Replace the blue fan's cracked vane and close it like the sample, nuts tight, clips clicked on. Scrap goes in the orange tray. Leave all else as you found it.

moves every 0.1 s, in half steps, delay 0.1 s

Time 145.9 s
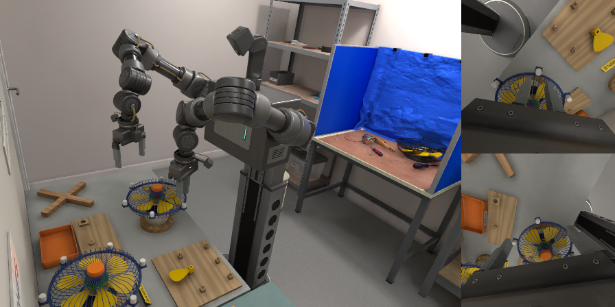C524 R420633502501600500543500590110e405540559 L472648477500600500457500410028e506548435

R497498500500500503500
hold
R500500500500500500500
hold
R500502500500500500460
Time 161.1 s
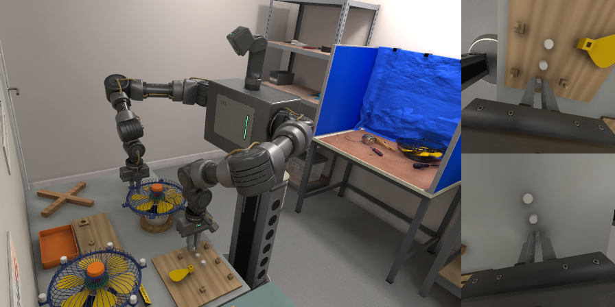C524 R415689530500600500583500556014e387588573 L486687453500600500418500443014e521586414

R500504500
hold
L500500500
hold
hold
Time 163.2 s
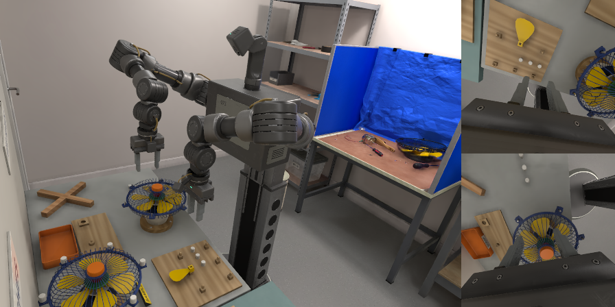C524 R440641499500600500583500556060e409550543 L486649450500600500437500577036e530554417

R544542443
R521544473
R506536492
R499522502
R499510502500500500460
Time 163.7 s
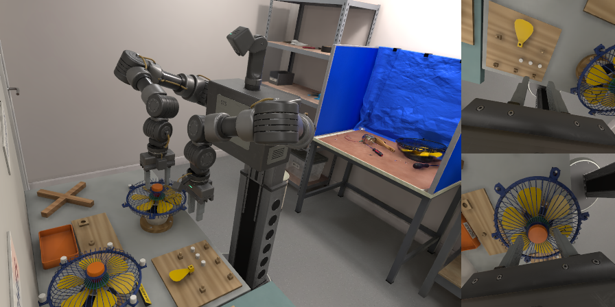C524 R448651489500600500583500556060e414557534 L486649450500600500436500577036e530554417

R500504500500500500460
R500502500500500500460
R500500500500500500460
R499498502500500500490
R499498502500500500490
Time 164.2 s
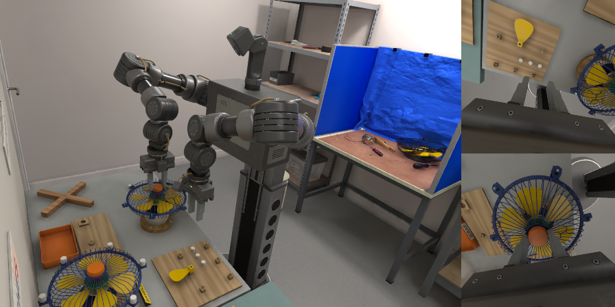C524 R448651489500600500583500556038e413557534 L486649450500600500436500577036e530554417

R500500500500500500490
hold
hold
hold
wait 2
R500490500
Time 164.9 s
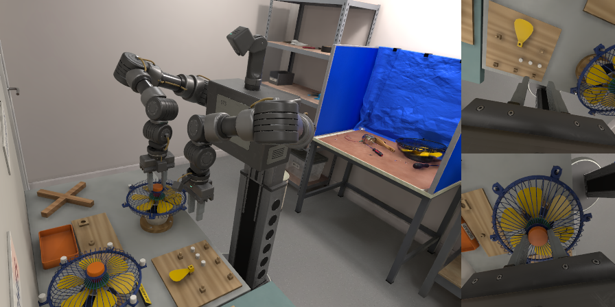C524 R448651489500600500583500556038e413557533 L486649450500600500436500577036e530554417

R500480500
R500474500
R499472502
R486462505
R471454508 L498500503500506500500
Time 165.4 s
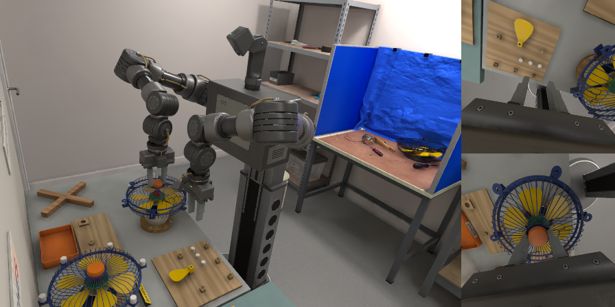C524 R447645489500600500583500556038e413553536 L486649450500600500436500577036e530554417

R435458516500502500500 L485500516500532500500
R398468525500504500500e461478564 L470498532498564499500
R374482532500506500500e455488571 L457498543498586499500
R368492535500506500500e458498568 L453498547500594500500
R368500535500506500500e462504562 L455498546500598500500
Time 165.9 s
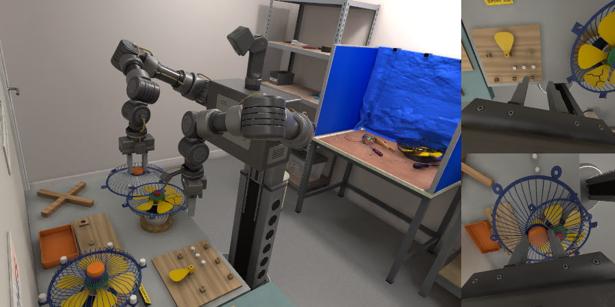C524 R418638496501600500585499553038e404549551 L477649459501600500495500600036e521553422

R371498530499506502500 L459498544500598500500
R372498528499506502500 L459498544502596501500
R370500531500508503500 L457498546502596501500e453490542
R367504532 L455498546500598500500e452488546
R370508531499506502500 L453498545500598500500e453488547
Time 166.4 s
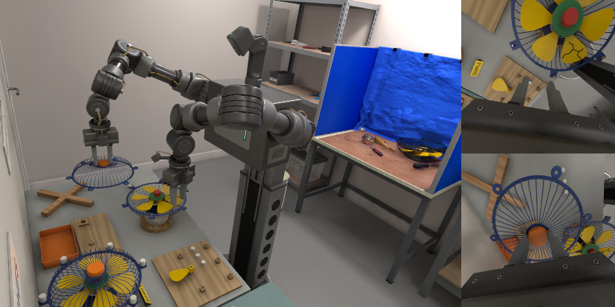C524 R388639503500600500587500549038e398551561 L468648469500600500566500575036e508550433

R374524529500506500500 L455498546502598501500e458492548
R381544527500508500500 L457498546502598501500e459490550
R395570522500506503500 L457500546500598500500
R410590519500506503500 L457498543500596500500
R429600516500506503500e488596473 L456498544500596500500
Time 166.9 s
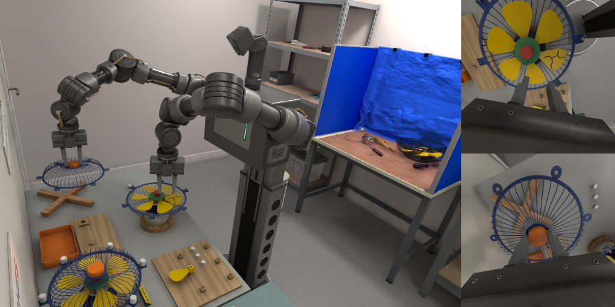C524 R358655510501600500590499543038e395564558 L455648482501600500600499490036e497548446

R446596511e494600472 L457498543502594501500
R465582509499504502500e499582479 L464498538502582501500
R480564503e503560482 L475498529500562500500
R494542498 L488500516499534502500
R501528498
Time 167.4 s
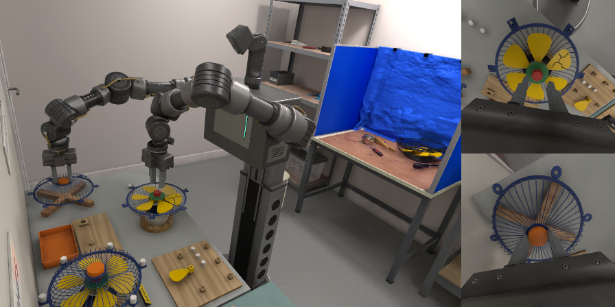C524 R351672512500600500591500541038e394583553 L448648489500600500580499441036e491547457

R500510497 L500496500502502501500
R503512500
R501508498 L500500500500500500500
R500506500
R500504500
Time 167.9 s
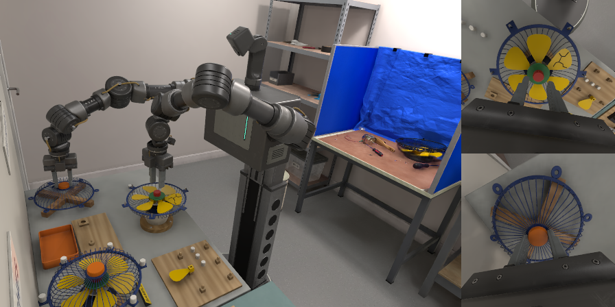C524 R350674511500600500591500541038e394585553 L447648489500600500580500440036e491546457

R502504501500500500522
hold
hold
hold
R500502500
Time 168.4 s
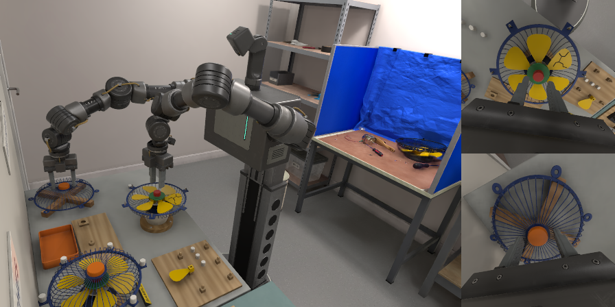C524 R351675512500600500591500541060e394585553 L447648489500600500580500440036e491546457

hold
hold
hold
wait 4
L501524498
L501546498
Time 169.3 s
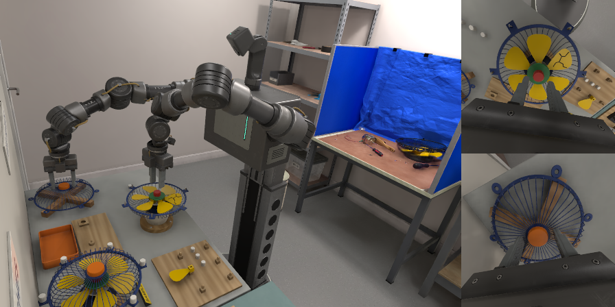C524 R351675512500600500591500541060e394586553 L447649489500600500580500440036e490547456

L501550498
L498538499
L500522500
L502510501
hold
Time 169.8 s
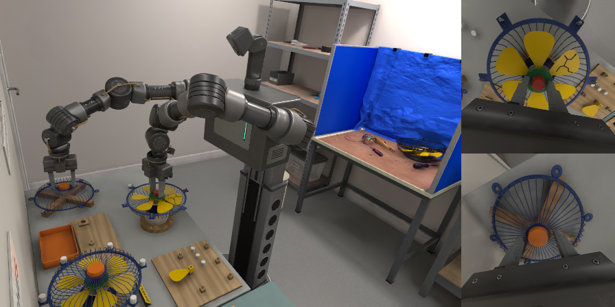C524 R351675512500600500591500541060e394586553 L447658489500600500580500440036e488553456

hold
L500500500500500500464
hold
hold
hold
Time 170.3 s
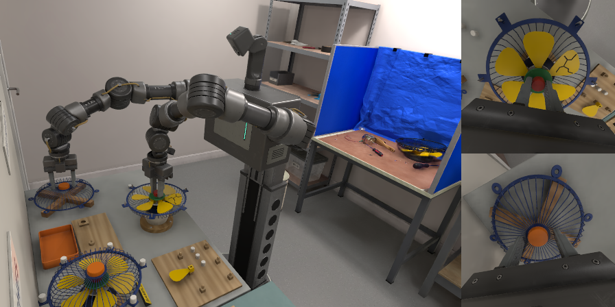C524 R351675511500600500591500541060e394586553 L448658489500600500580500440024e488553456

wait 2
L500498500500452500500
L500498500500402500500
L500498500500376500500
L500498500500374500500
L500498500500376500500e501518486
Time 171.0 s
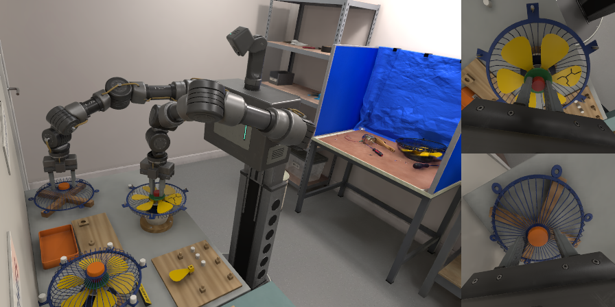C524 R351675511500600500591500541060e394586553 L448658489500600500599500511024e487558452

L500498500500376500500
L500498500500374500500
L500498500500374500500
L500498500500374500500
L500496500500376500500e499514494
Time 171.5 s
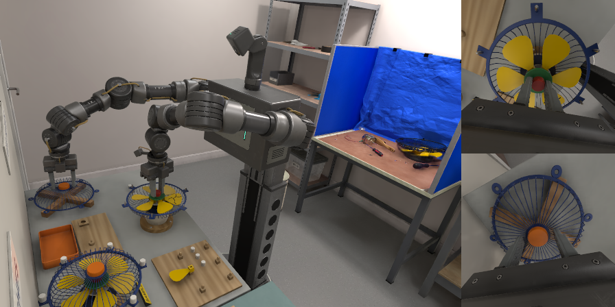C524 R351675512500600500591500541060e394586553 L448658489500600500545500589024e487565449

L500496500500376500500e501500498
L500496500500376500500
L500496500500376500500e502492501
L500496500500374500500
L500496500500376500500e501498498
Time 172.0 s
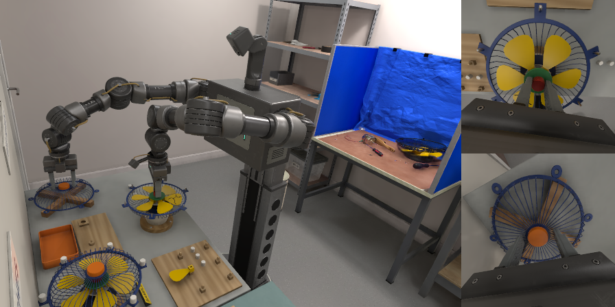C524 R351675511500600500591500541060e394586553 L448658489500600500442500581024e487565449

L500496500500376500500e500494503
L500496500500374500500
L500496500500374500500e500492503
L500496500500376500500
L500496500500376500500e499492504
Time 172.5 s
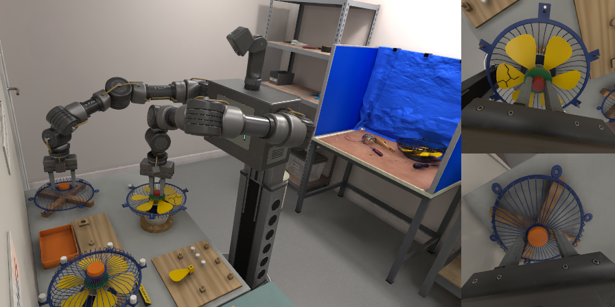C524 R351675511500600500591500541060e394586553 L448658489500600500401500486024e487566449

L500494500500376500500e499494504
L500494500500374500500e502492501
L500494500500376500500e500494503
L500494500500384500500
L500494500500424500500
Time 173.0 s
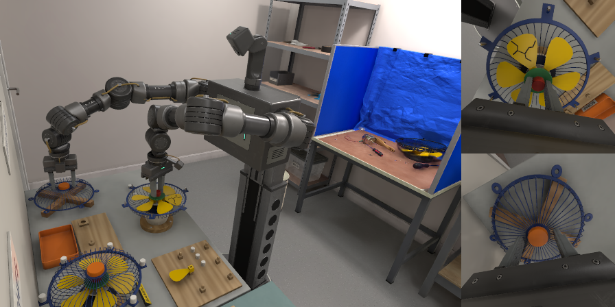C524 R351675511500600500591500541060e394586553 L448658489500600500476500403024e487566449

L500494500500468500500
hold
hold
L502500501
hold
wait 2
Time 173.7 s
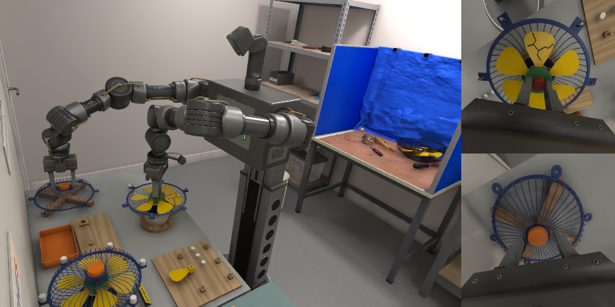C524 R351675511500600500591500541060e394586553 L448658489500600500490500401024e487567448

L500496500500502500510
L500496500500512500508
L500494500500552500500
L501498498500594500500
L501500498500620500500e500474513
L502502501500626500500
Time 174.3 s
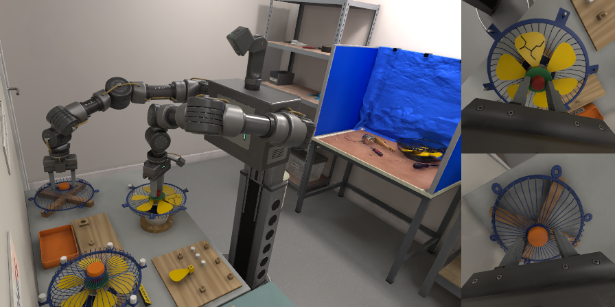C524 R351675512500600500591500541060e394586553 L447657489500600500448500415032e488563449

L502500501500626500500
L500500500500624500500e501472516
L500498500500624500500
L500500500499624502500
L502500501500624500500
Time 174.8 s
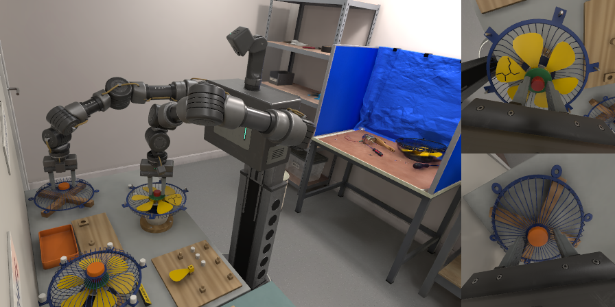C524 R351675512500600500591500541060e394586553 L447657489500600500400500508032e488557453

L500500500500624500500e500472520
L500500500500624500500
L500500500500626500500
L502500501500624500500
L500498500502624501500e502488507
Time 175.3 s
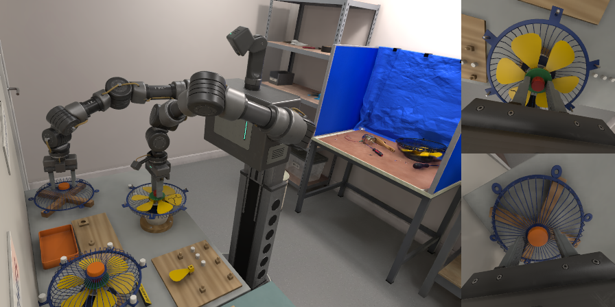C524 R351675512500600500591500541060e394586553 L447658489500600500472500596032e488550458

L501500498500624500500e503496500
L501500498500624500500e501500498
L500500500500624500500e500500500
L500500500500626500500e500498500
L500500500500626500500e500500500
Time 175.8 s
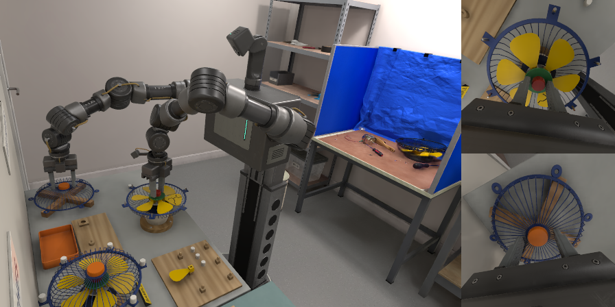C524 R351675512500600500591500541060e394586553 L448658489500600500573500569032e488550459

L500500500500624500500e500500500
L500500500500624500500e501504496
L500500500500624500500
L500500500500624500500
L500500500500616500467
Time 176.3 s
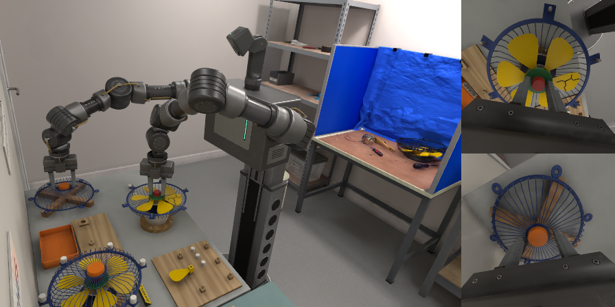C524 R351675511500600500591500541060e394586553 L447658489500600500597500478032e488549460

L502500501500576500500
hold
L500498500500500500500
L500500500500486500500
L500498500500448500500
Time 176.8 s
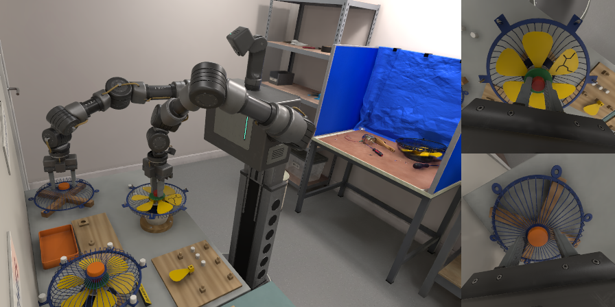C524 R351675511500600500591500541060e394586553 L448658489500600500579500439025e488547461

L500498500500406500500
L500498500500382500500
L500498500500374500500
L500498500502374501500
L500498500502376501500
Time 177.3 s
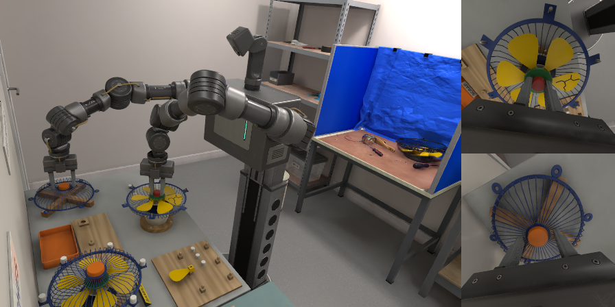C524 R351675512500600500591500541060e394586553 L448658489500600500595500533025e488554456

L500498500500376500500
L500498500500376500500
L500498500500374500500e499524484
L500498500500376500500
L500498500500374500500
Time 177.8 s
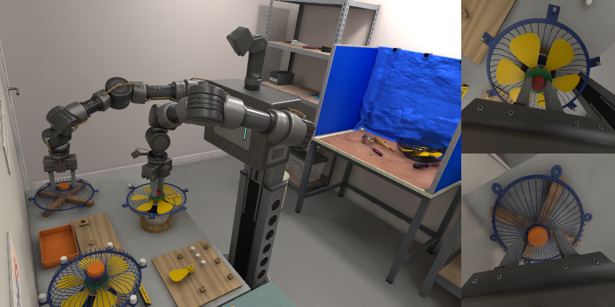C524 R351675512500600500591500541060e394586553 L448658489500600500514500599025e487561451

L500496500500376500500
L500496500500376500500e501520488
L500496500500376500500e502512491
L500496500499376502500e501498498
L500496500499374502500
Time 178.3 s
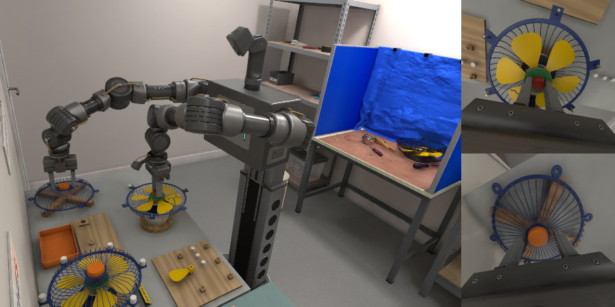C524 R351675512500600500591500541060e394586553 L448658489500600500419500558025e487565449

L500496500500376500500e502494501
L500496500500376500500e502492501
L500496500500376500500e500492503
L500496500500374500500e501496498
L500496500500376500500
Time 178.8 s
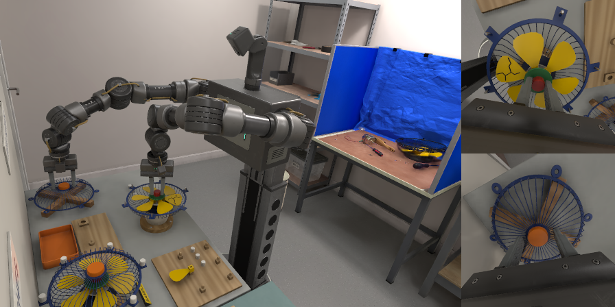C524 R351675512500600500591500541060e394586553 L448658489500600500407500465025e487565449

L500496500500376500500e502494501
L500494500500376500500
L500494500500384500500e501506496
L500494500500424500500
L500494500500468500500
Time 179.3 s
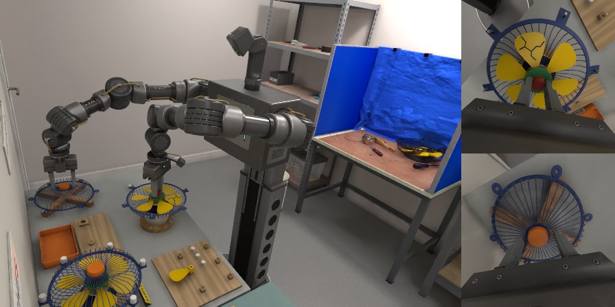C524 R350675511500600500591500541060e394586553 L448658489500600500487500401025e487567448

hold
hold
L500500500
hold
hold
hold
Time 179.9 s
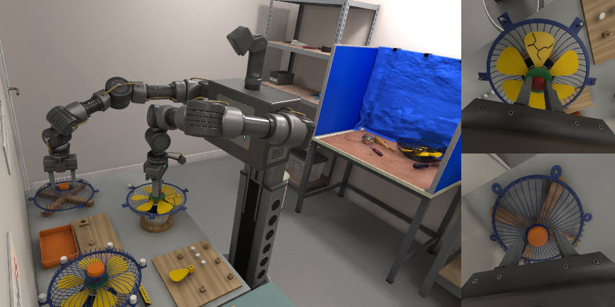C524 R351675512500600500591500541060e394586553 L448658489500600500490500401025e487567448

L500498500500502500510
L500496500500512500508e502484504
L500496500500552500500
L501498498500596500500
L502500501500620500500e501472511
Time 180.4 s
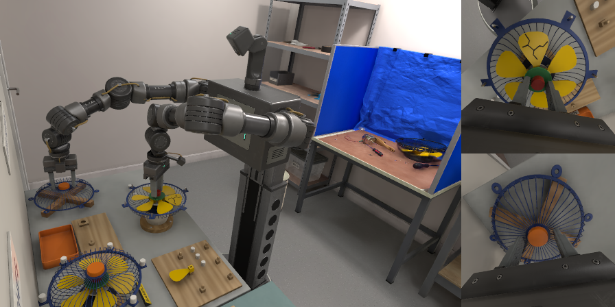C524 R351675512500600500591500541060e394586553 L447657489500600500457500410033e488564449

L500500500500624500500
L500500500500624500500
L502500501500626500500e501472516
L502500501500626500500
L501498498500624500500
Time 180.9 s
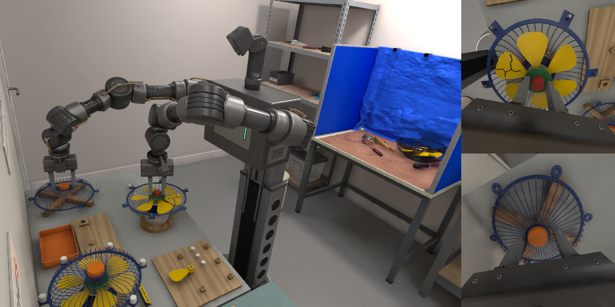C524 R351675512500600500591500541060e394586553 L448657489500600500400500508033e488557453

L500500500500624500500e501472518
L500500500500624500500
L500500500500624500500
L502500501500626500500
L500500500502626501500
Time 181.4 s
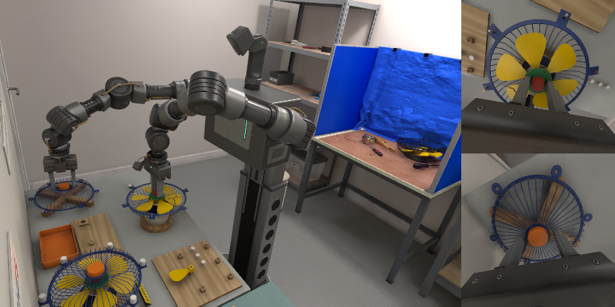C524 R351675512500600500591500541060e394586553 L448657489500600500462500592033e488551458

L500500500500626500500e502496501
L500498500500624500500
L501500498500624500500e501504496
L500500500500626500500
L500500500500626500500e501504496
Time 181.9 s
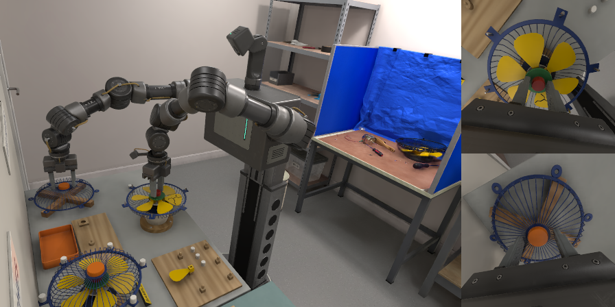C524 R351675512500600500591500541060e394586553 L448658489500600500556500583033e488550459

L500498500500624500500
L501500498500622500500e501502496
L500500500500626500500e500502497
L502502501500624500500e499506494
L500500500500624500500
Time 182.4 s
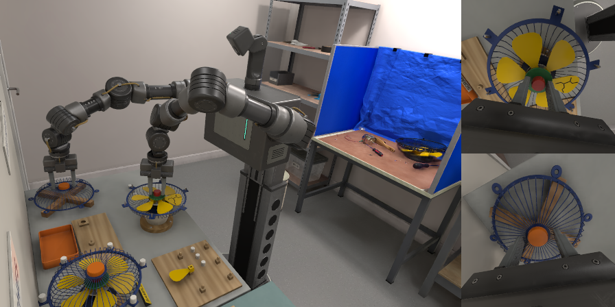C524 R351675512500600500591500541060e394586553 L448658489500600500597500477033e488550459

L500500500500616500467
L500500500500574500500
L502500501
L502500501500500500500
L502500501500488500500
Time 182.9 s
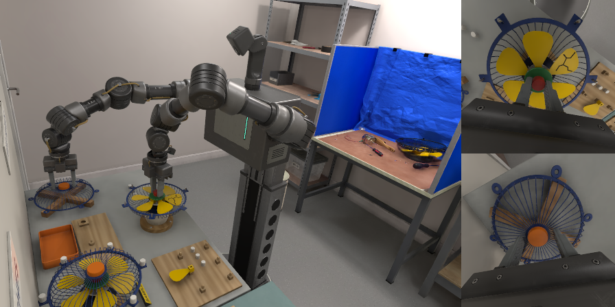C524 R351675511500600500591500541060e394586553 L447658489500600500579500439025e488548461

L502500501500448500500
L502500501500406500500
L502498501500380500500
L502498501500374500500
L500498503502374501500e500524480
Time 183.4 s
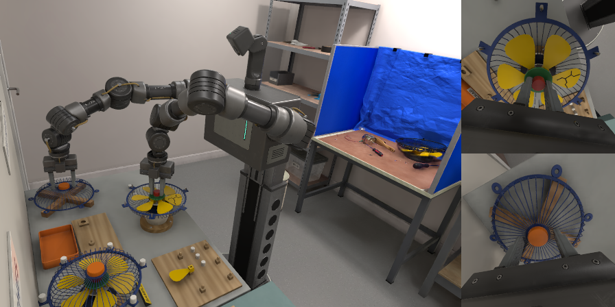C524 R351675511500600500591500541060e394586553 L448658489500600499598500522025e488553456

L499498502502376501500
L499498502502376501500
L499498502502376501500
L499498502502374501500
L497498500500374500500e501522486
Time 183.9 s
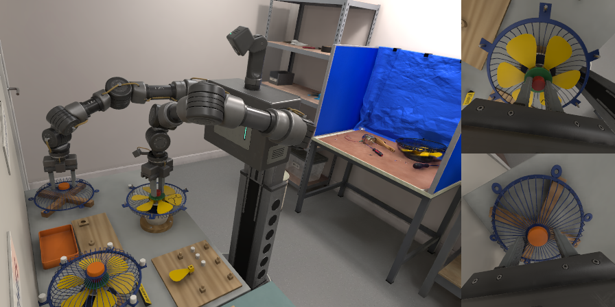C524 R351675511500600500591500541060e394586553 L448657489500600500535500593025e488560452

L497498500500376500500
L497498500500376500500
L498498499499376502500
L498496499499376502500e500506497
L498496499499376502500e500498500
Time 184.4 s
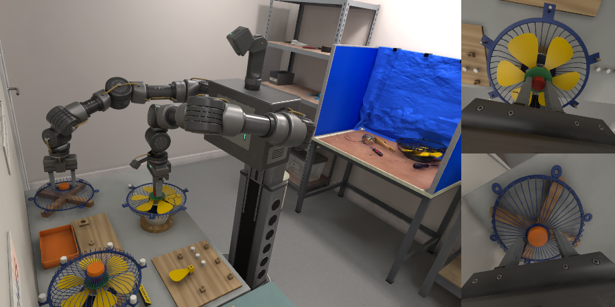C524 R351675511500600500591500541060e394586553 L448657489500600500434500575025e487565449

L498496499499374502500e500500500
L500496497500376500500e500494503
L500496497500374500500
L500496497500376500500e502492501
L500496497500376500500
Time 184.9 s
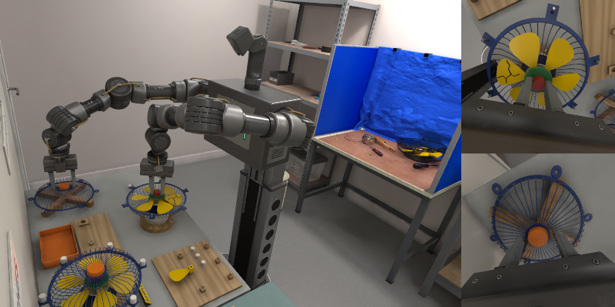C524 R351675512500600500591500541060e394586553 L447657489500600500406500465025e488565449

L500496497498376499500e500492503
L501496498498374499500e500492503
L501496498500376500500
L501496498500384500500e501506496
L501496498500424500500
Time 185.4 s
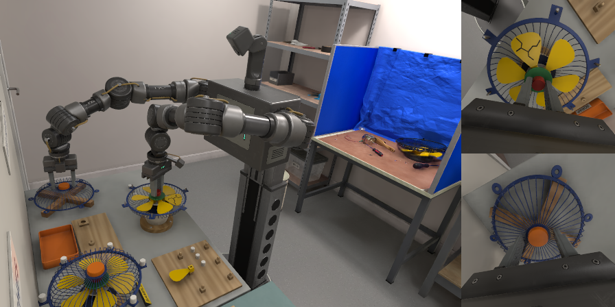C524 R350675512500600500591500541060e394586553 L447657489500600500476500403025e488566448

L501496498500468500500
hold
hold
L500500500
hold
hold
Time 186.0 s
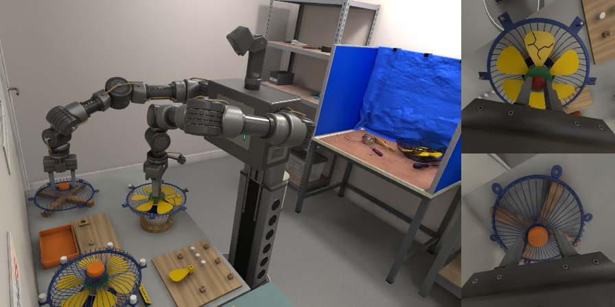C524 R351675512500600500591500541060e394586553 L447657489500600500490500400025e487566448

hold
L503498500500502500510
L503496500500512500508
L503496500500552500500
L500498500500596500500
L500500500500620500500e500474513
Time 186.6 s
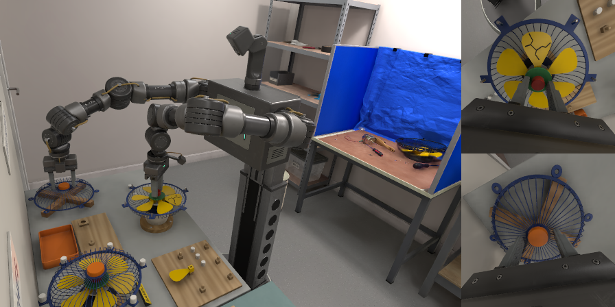C524 R351675511500600500591500541060e394586553 L448657489500600500457500410033e488564449

L500500500500624500500
L502500501500624500500
L502500501500624500500e499472517
L502500501500626500500
L500498500499624502500
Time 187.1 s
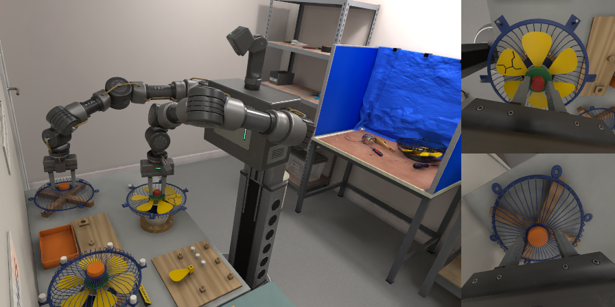C524 R351675511500600500591500541060e394586553 L448657489500600500401500485033e488557453

L500500500500626500500
L500500500500626500500e500472520
L500500500500624500500
L500498500500624500500
L502500501500624500500
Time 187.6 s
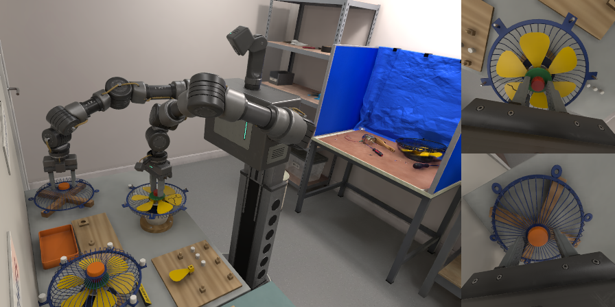C524 R351675512500600500591500541060e394586553 L447657489500600500442500582033e488551457

L500500500500624500500e501490508
L501500498500624500500e502498501
L500500500502624501500e501500498
L500500500502624501500e501498498
L500500500500624500500e500500500
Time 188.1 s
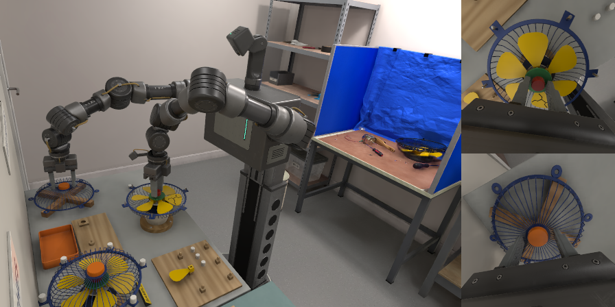C524 R351675511500600500591500541060e394586553 L447657489500600500546500589033e488549459

L501500498500624500500e500500500
L500500500500624500500e500500500
L500500500500624500500e500504497
L500500500500624500500
L500500500500624500500
